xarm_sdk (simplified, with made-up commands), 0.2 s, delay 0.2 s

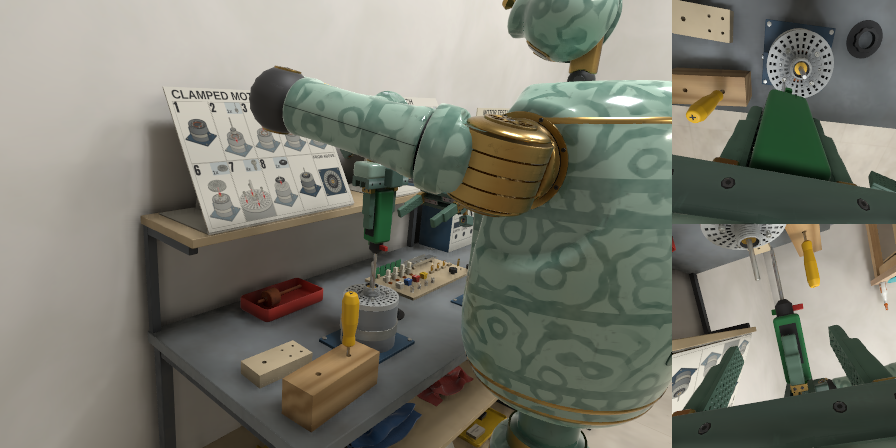R 362 -95 290, 12 93 -36, -99 13 1, 85. L 378 28 295, -1 0 -100, -12 -99 0, 43. Base. Camera -194 779 548, 65 -71 -27, -73 -68 5
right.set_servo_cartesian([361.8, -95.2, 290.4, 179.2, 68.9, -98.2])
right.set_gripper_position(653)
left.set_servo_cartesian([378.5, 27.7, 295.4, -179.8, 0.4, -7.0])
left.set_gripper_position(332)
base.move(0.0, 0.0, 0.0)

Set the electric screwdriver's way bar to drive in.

right.set_servo_cartesian([361.6, -95.3, 290.5, 179.1, 68.9, -98.3])
left.set_servo_cartesian([378.1, 27.1, 284.6, -179.8, 0.4, -7.0])
left.set_gripper_position(256)
base.move(0.0, -0.1, 0.0)
